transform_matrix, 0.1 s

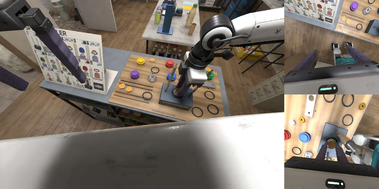R 363 -211 102, -1 0 -100, -98 18 0, 33. L 301 197 307, 0 0 -100, 7 -100 0, 128. Base. Head -6 60. Camera 136 -7 489, 49 -5 -87, -10 -99 0
right matrix: -0.183 -0.983 -0.005 0.363 -0.983 0.183 -0.003 -0.211 0.004 0.005 -1.000 0.102; gripper: 0.033
left matrix: 0.998 0.067 0.000 0.301 0.067 -0.998 0.004 0.197 0.000 -0.004 -1.000 0.307; gripper: 0.128
base: 0.000 0.000 0.000
head: -0.101 1.051

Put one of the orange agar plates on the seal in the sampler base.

right matrix: -0.182 -0.983 -0.005 0.363 -0.983 0.182 -0.003 -0.211 0.004 0.004 -1.000 0.099; gripper: 0.045
